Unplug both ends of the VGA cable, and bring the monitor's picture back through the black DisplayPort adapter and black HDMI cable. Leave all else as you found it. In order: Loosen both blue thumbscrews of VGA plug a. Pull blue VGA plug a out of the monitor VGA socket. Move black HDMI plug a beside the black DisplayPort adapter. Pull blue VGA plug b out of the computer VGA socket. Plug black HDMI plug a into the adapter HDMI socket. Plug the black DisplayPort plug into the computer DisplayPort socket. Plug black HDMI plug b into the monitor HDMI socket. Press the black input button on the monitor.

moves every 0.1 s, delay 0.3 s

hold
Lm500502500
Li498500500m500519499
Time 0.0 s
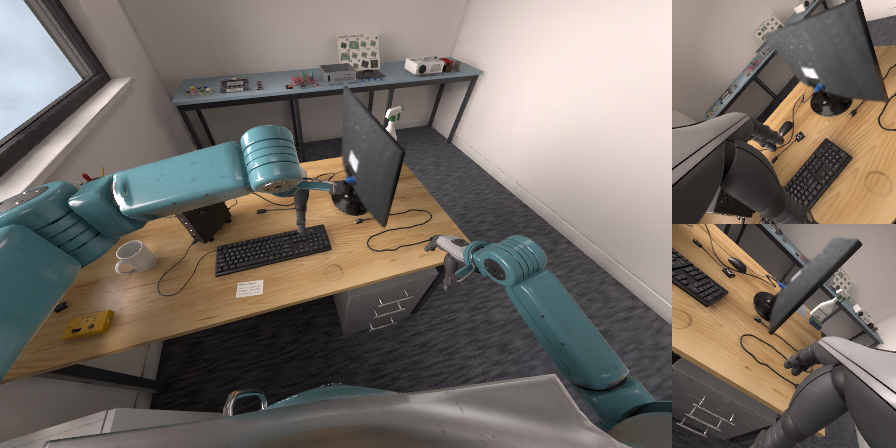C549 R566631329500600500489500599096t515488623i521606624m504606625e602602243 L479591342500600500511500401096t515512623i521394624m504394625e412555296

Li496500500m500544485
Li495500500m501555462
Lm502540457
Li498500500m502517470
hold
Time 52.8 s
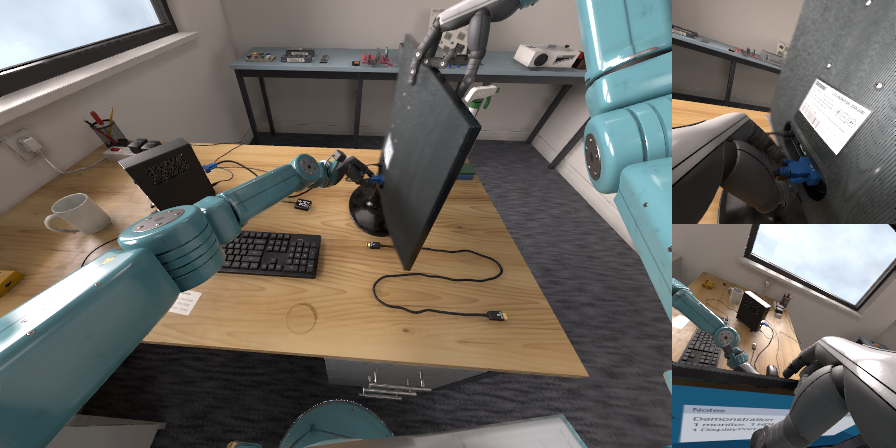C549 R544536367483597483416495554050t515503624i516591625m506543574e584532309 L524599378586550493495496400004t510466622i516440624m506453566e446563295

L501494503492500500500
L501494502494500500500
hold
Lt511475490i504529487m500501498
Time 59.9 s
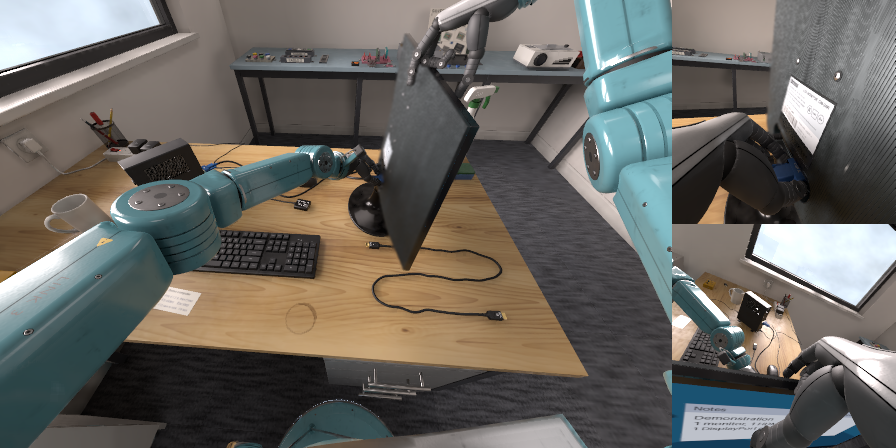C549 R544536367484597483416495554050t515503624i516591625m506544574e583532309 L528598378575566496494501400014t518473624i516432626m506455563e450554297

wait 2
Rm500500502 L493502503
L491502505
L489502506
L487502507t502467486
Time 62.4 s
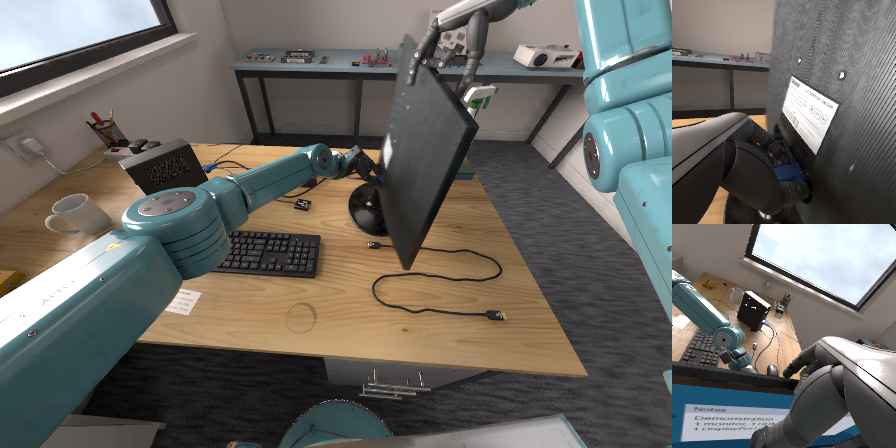C549 R544536367484597483416495554050t515503624i516591625m506544574e583532309 L527598379575566495492502400015t521474624i517433625m506455563e450557297

L481503509505498500500
L481503508503498500500
Lt496465485i505531484
L485501508501498501500
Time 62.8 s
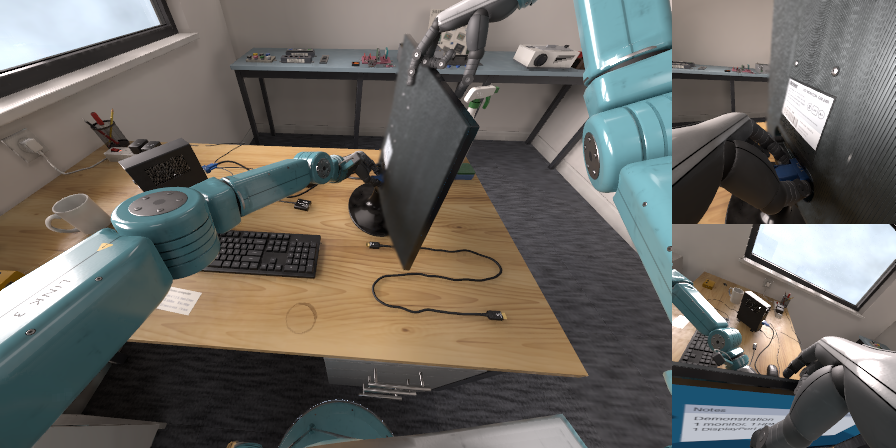C549 R544536367484597483416495554050t515503624i516591625m506543574e583532309 L526598379575566501492510401013t524475624i517438624m506455563e446557298

hold
hold
hold
Rm500499500 L490502508497497501500
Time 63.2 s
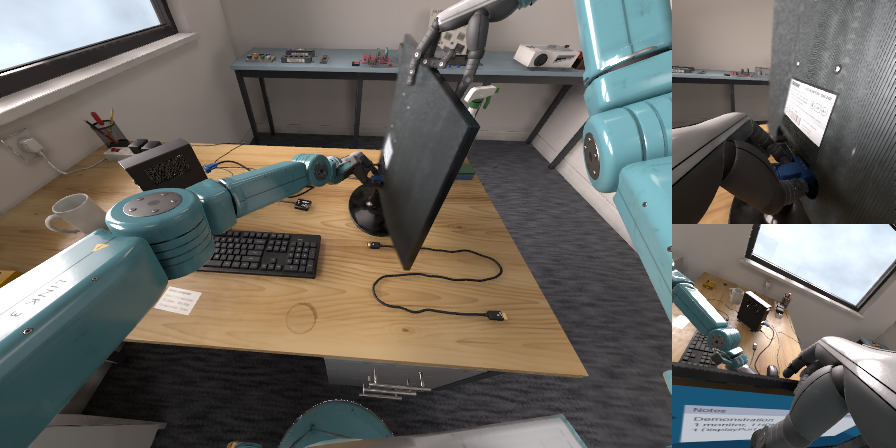C549 R544536367484597483416495554049t515503624i516591625m507543574e583532309 L526599378575566501491511401010t521471623i517437625m506455563e445557297

L494502506494497501500
L498502505492498501500
Rm500499501 L501502503493498501500
L501502503496498500500
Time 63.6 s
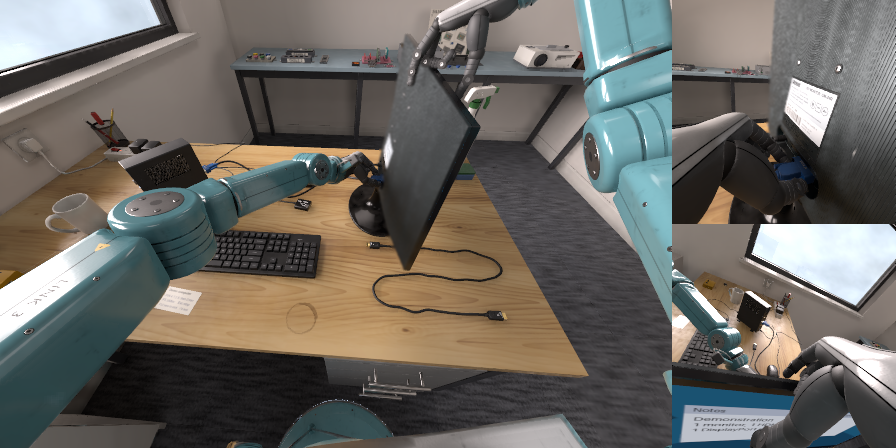C549 R544536367484597483416495554049t515503624i516591625m506543574e583532309 L527599378575566499492507401010t520471623i517437625m506455563e447557297

L501502502498499500500
hold
hold
Rm500500501 Lt502476491i504524490
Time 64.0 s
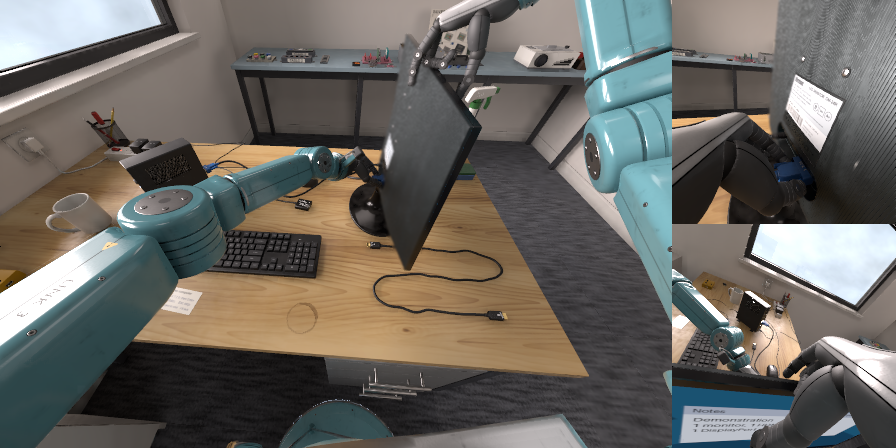C549 R544536367484597483416495555049t515503624i516591625m506543574e584532309 L527599379575566496494501400010t518471623i516438624m506455563e450556297

Lt500491498i501509498
L501503502t500501500i501500500
L501503502i501499500
Lt500501500i500498500
Lt500501500i500498500
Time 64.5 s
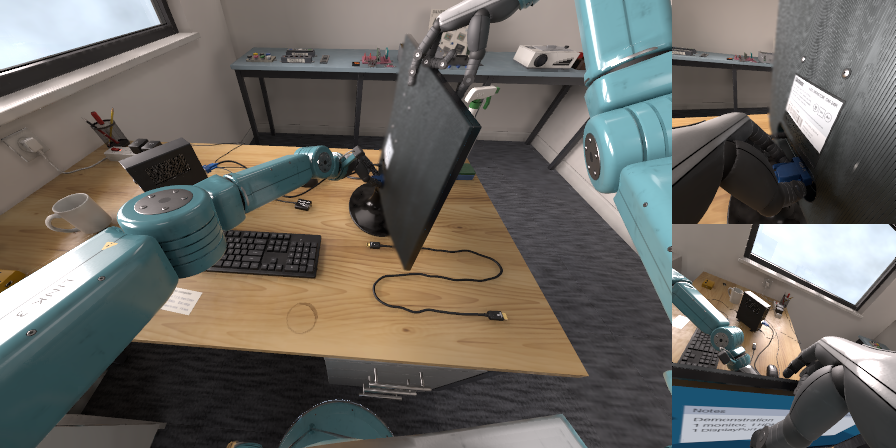C549 R544536367484597483416495555049t515503624i516591625m506543574e584532309 L527598379575566496494501400012t518473623i516437625m506455563e450556297

Rm500500501 Lt500506500i500493500m500501502
Lt498509501i499488501m500501505
Lt498508501i499487501m500502507
Lt497505501i499494501m500501507
Li499500500m500500506
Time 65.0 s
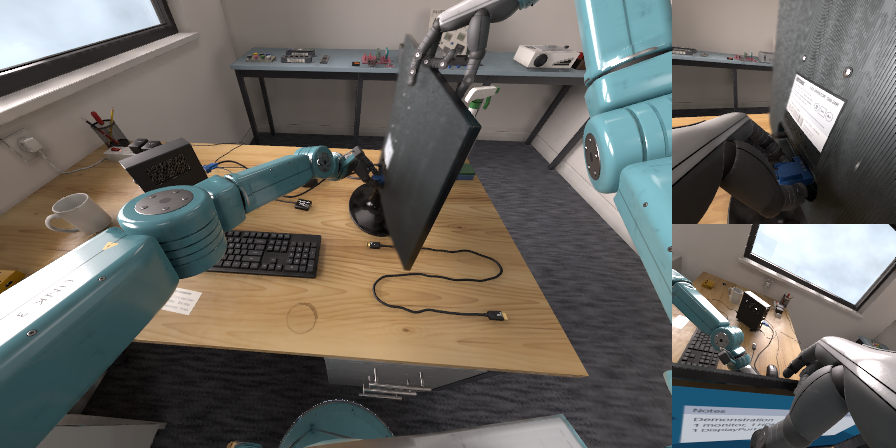C549 R544536367484597483416495555049t515503624i516591625m506543574e584532309 L527599379575566496494500400018t518477623i516432624m506456564e450556297

Lt497504501i500502500
Lt497505501
Rm500500502 Lm500500501
Lm500500501
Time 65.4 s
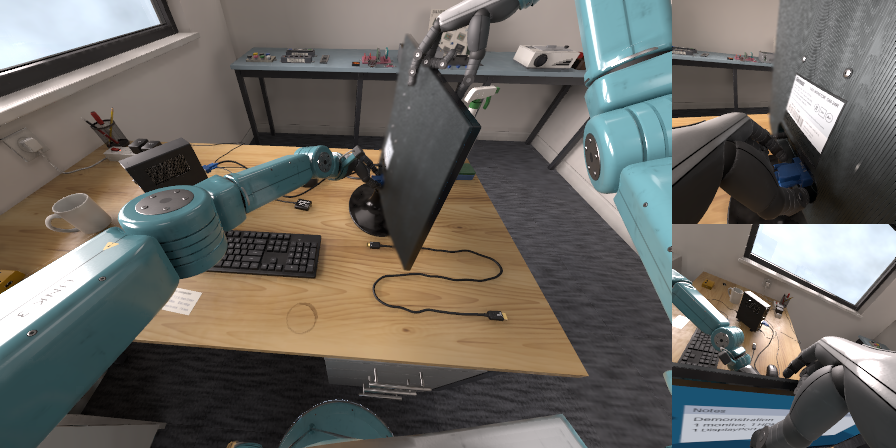C549 R544536367484597483416495555050t515503624i516591625m506543574e584532309 L527599379575566496494500400024t517480624i515424625m506457572e450556297

Lt497506500
L504503501500500499500t496506500
L507502501499500497500t496507500
L509502500499500496500
L510503499499500496500
L509503499t501506501
